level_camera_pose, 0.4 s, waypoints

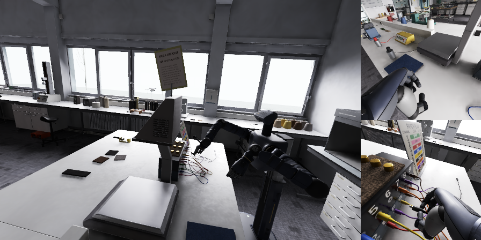R 168 639 1250, -43 90 2, 18 7 98, 1, tips 18 35 106, 18 57 108, 6 45 63, -10 43 56, -22 42 51. L 339 539 823, -31 88 37, 63 -10 77, 7, tips 18 -31 106, 18 -63 108, 7 -44 74, -10 -40 66, -22 -39 59. Base. Camera 761, 2 25 97, 100 -7 0
R542660563457590502518507598001t500500500i500500500m500500500r500500500l500500500 L585635456469588537563490577007t500500500i500500500m500500500r500500500l500500500 B500500500

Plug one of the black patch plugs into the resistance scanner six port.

R532660564456590501518507598000t501509496i502492496 Lt499500500m500501500 B499500500
